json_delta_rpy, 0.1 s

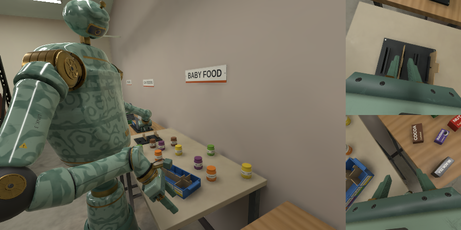R 338 -234 977, 58 2 -82, 2 -100 -1, 64. L 99 697 950, -24 52 -82, 91 42 0, 22. Base. Camera 346 -719 1388, 2 98 -21, 100 -3 -5

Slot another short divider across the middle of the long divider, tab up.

{"left": {"position": {"x": -0.6, "y": 0.8, "z": -8.0}}}
